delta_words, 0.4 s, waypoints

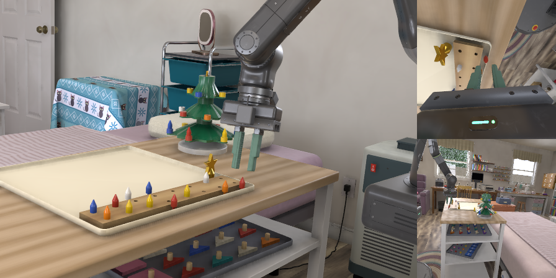R 88 295 1090, -10 97 -23, 91 0 -41, 22. Base. Camera 1158, 1 22 97, 100 -6 0

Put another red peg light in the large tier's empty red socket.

R down 27 away 1 B500500500
